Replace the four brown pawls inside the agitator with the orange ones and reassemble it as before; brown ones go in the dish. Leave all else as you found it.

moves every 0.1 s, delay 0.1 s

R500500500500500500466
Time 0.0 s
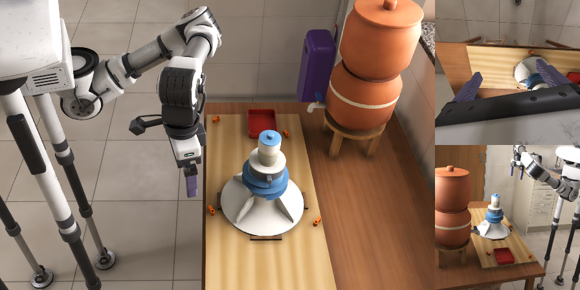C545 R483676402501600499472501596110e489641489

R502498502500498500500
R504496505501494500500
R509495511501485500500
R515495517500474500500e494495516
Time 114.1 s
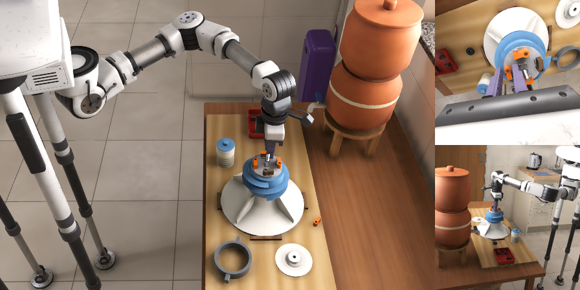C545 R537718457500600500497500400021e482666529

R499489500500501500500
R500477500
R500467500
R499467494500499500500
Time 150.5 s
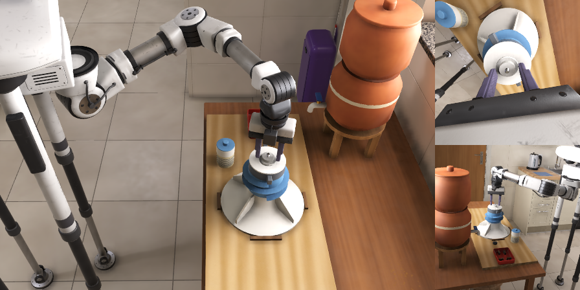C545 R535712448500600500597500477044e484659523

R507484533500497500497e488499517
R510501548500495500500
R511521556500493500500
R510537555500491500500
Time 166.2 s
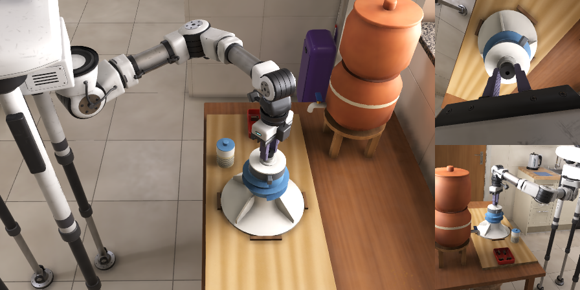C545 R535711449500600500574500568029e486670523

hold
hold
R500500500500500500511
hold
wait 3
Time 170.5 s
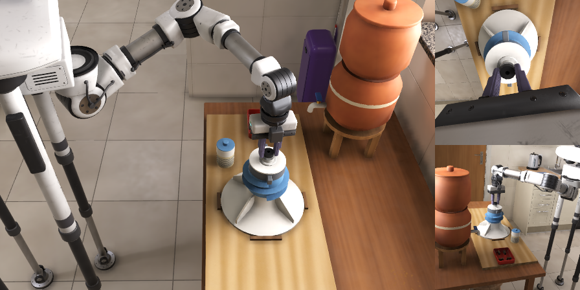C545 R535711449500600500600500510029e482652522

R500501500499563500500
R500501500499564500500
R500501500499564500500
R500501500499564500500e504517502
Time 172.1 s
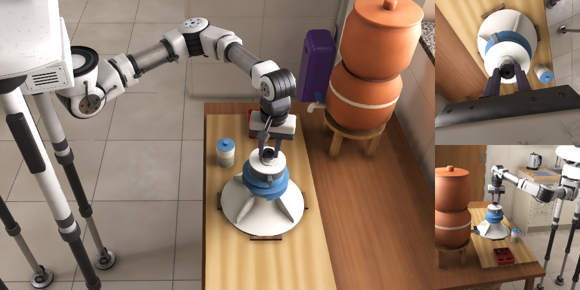C545 R535711449501600500404501527029e486668523

R500501500500564501500
R500501500500564501500e500500500
R500501500500564501500e498493501
R500501500500564500500
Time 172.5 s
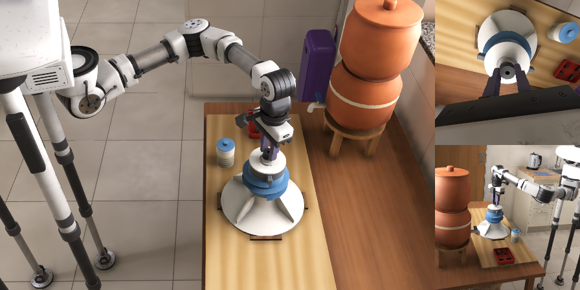C545 R535711449500600500460500592029e486669523

R500501500500564500500
R500501500500564501500
R500501500499564501500
R500501500499550500500
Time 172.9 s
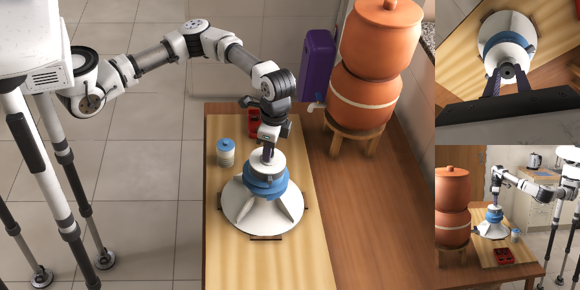C545 R535711449500600500546500589029e486669523

R500501500499527500500
hold
R500500500500501500500
hold
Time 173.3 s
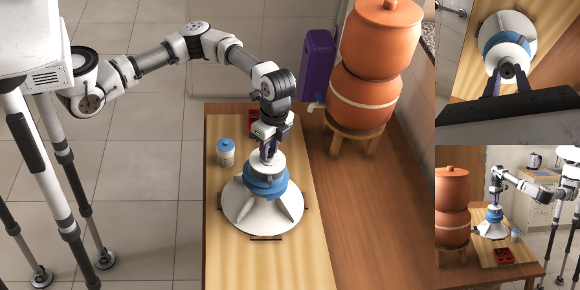C545 R535711449500600500574500568029e486671523

R500500500500500500511
hold
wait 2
R500500500500496500500
R500500500500475500500
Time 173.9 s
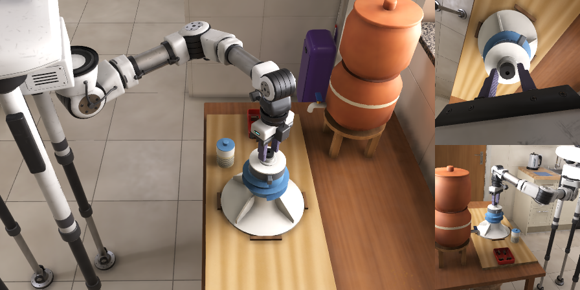C545 R535711449500600500574500567040e486671523

R500500500500452500500
R500500500500439500500
R500500500500437500500
R500500500501436500500
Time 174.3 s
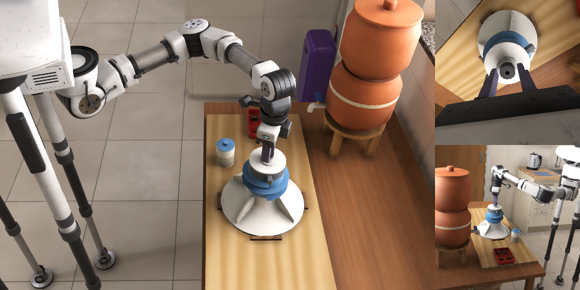C545 R535711449500600500529500596040e486669524

R500500500501436500500
R501500500500436500500
R500500500500436500500
R500500500500436500500
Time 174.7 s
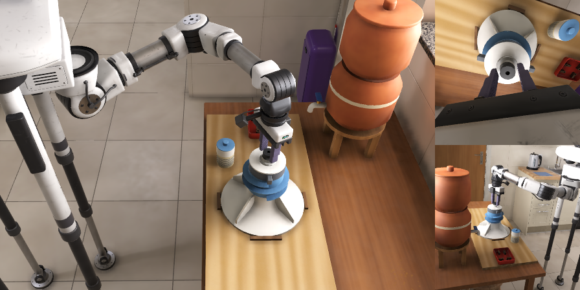C545 R535711449500600500444500583040e485665523

R500500500500436500500
R500500501500436500500
R500500500500436500500
R500500500501436500500
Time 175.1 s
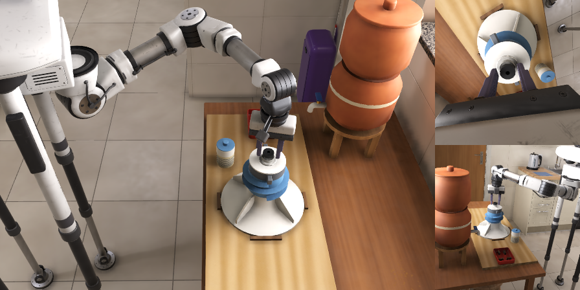C545 R535711449500600500400500509040e484660523

R500500500501436500500
R500500500501437500500
R500500500500437500500
R500500500500436500500e498495500
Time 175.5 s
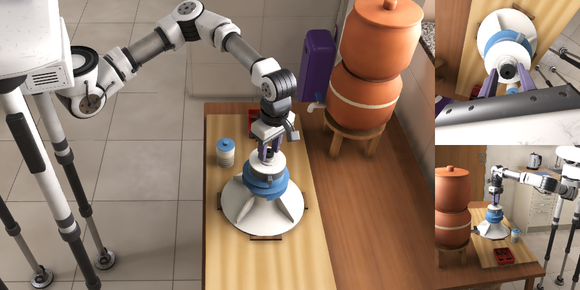C545 R535711449500600500430500429040e483654522

R500500500501436499500e501504501
R500500500501436500500
R500500500501436500500e500502501
R500499500500436500500
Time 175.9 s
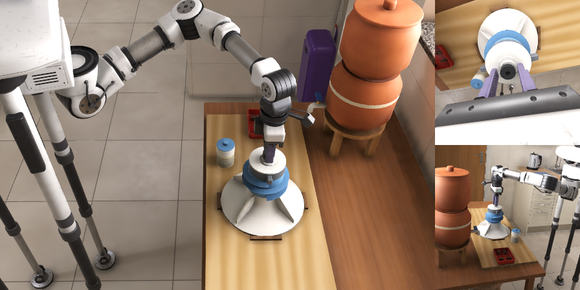C545 R535712449500600500511500401040e482653522

R500501500500436500500e500500500
R500500500501436500500e501502500
R500500500501436500500
R500500500501437500500
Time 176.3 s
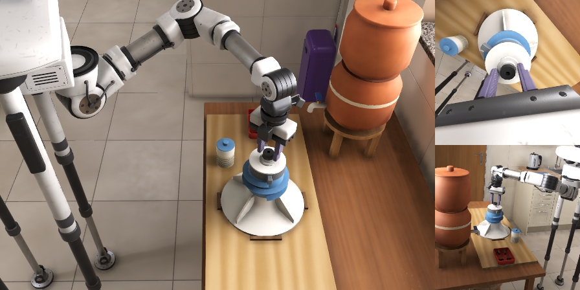C545 R535711449500600500584500446040e482653522

R500499500501441500483e496487497
R500500500500461500500
R500500500500483500500
hold
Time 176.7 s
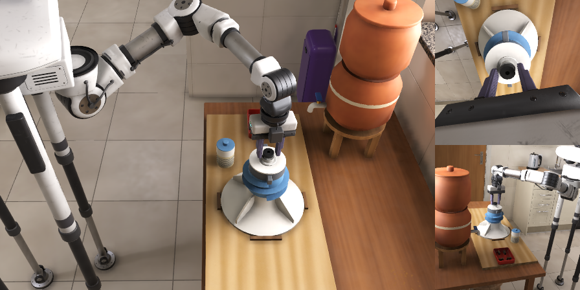C545 R535711449500600500598500519040e481649521

hold
hold
hold
hold
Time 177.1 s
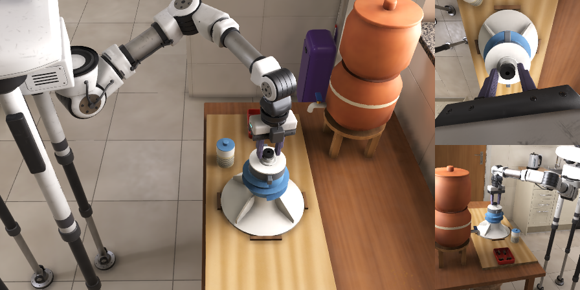C545 R535711449500600500598500522034e481649521

hold
hold
R500500500500504500492
R500500500500525500500
R500500500500547500500
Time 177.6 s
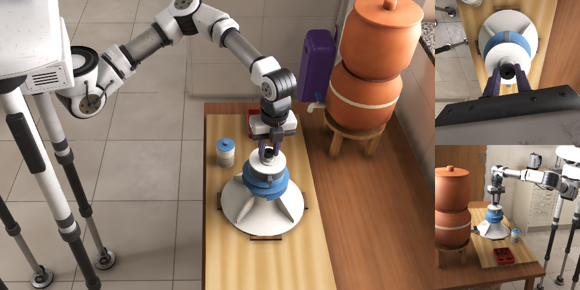C545 R535711449500600500598500517029e481649521

R500500500499561500500
R500500500499564500500
R500500500499564500500
R500500500499564500500
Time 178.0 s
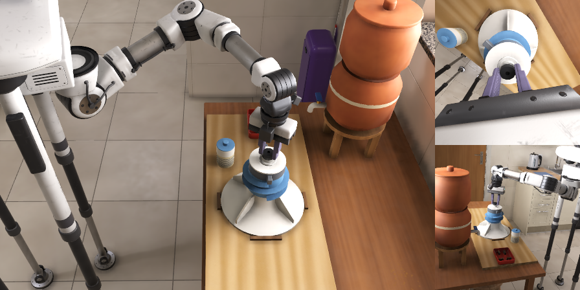C545 R535711449500600500579500439029e483654523

R500500500499564500500
R500500500499564500500
R500500500499564500500
R500500500499564500500
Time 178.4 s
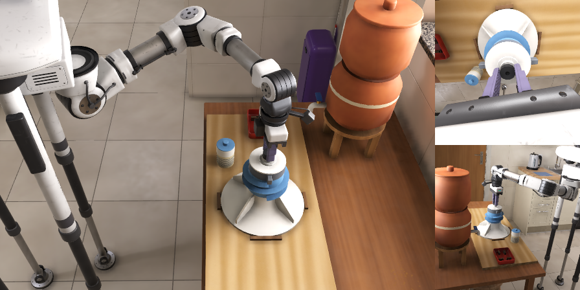C545 R535711449500600501503500400029e484659523

R500500500499563500500e503516502
R500500500499563501500
R500500500499564501500
R500500500499564501500
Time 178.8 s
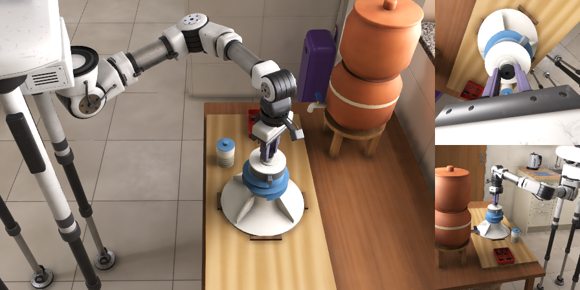C545 R535712449500600501425501434029e485665523

R500500500499564500500
R500500500499564501500
R500500500499564501500
R500500500499564501500e499498501
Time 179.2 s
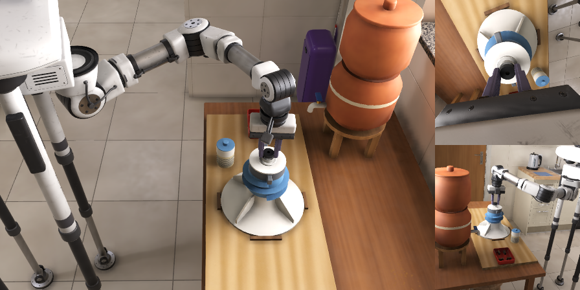C545 R535712449501600500401500516029e486668523

R500500500499564501500
R500500500500564500500
R501500500500564500500
R501500500500564500500
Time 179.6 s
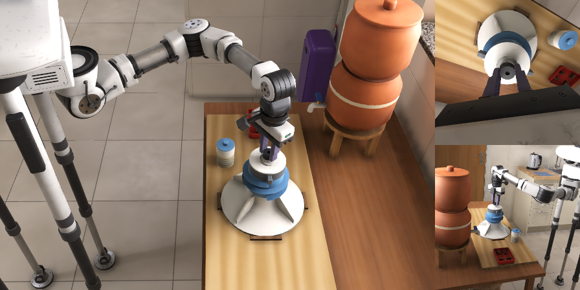C545 R535712449500600500450500587029e486669524

R501500500500564500500e499491499
R501500500499564500500
R501500500499564500500
R501500500499560500500
